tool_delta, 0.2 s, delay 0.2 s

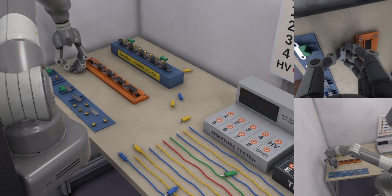R -330 729 1369, 9 99 4, 91 -10 40, 13, tips 0 -19 175, 30 14 177, 0 17 178, -30 14 177. Camera 1557, -1 55 84, 100 3 0

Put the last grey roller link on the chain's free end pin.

R499500492500500500487t500508497i500498499m500492497r500496499
